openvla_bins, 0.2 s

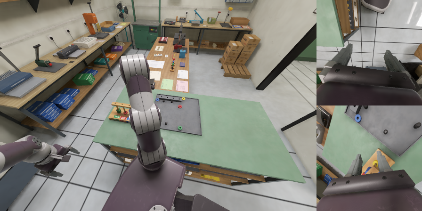R -104 -41 826, 10 33 94, 58 75 -33, 44. L -452 286 529, 0 64 77, -32 73 -60, 94. Base. Head -65 50. Camera 802, 0 -64 -77

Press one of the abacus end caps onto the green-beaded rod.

147 139 144 134 128 101 119 128 128 128 128 128 128 255 128 128 128 128 128
